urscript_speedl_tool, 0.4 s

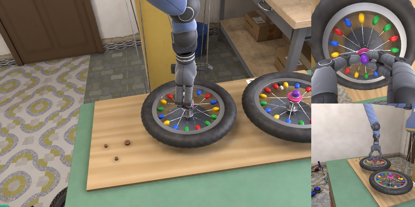R 41 672 745, 0 100 0, -27 0 -96, 12, tips 0 -18 158, 15 17 160, -15 17 160. Camera 789, -8 67 74, 99 11 0

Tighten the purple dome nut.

speedl(in_tool([0.003, 0.003, 0.001, 0.01, 0.00, 1.54]), a=5)
rq_move(255)
set_thumb([0.000, 0.000, 0.000])
set_index([0.000, 0.000, 0.000])
set_middle([0.000, 0.000, 0.001])
